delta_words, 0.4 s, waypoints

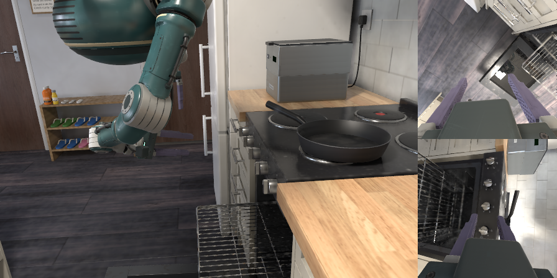R -76 324 848, 85 27 45, 29 -96 2, 38. L -159 324 1307, 0 100 0, 74 0 -67, 80. Camera 1242, -1 34 94, 100 4 0

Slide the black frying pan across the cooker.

R right 148 up 69 near 8 tipaway 1 ccw 10 tipleft 5 open 4 L right 0
